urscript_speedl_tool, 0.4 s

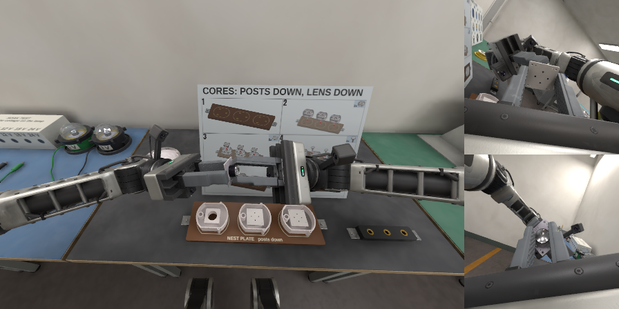R 15 202 160, -94 -30 -18, -1 -50 87, 20. L -12 210 165, 94 -29 -17, -29 -44 -85, 39. Base. Head 0 46. Camera 1215, 0 72 70, 100 0 0

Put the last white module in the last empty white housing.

speedl(in_tool([0.000, 0.000, 0.000, -0.01, -0.01, 0.00]), a=5) # right
rq_move(167) # right
speedl(in_tool([0.001, -0.002, -0.001, 0.00, 0.00, 0.00]), a=5) # left
rq_move(188) # left
set_base([0.000, 0.000, 0.000])
set_head([0.00, 0.00])
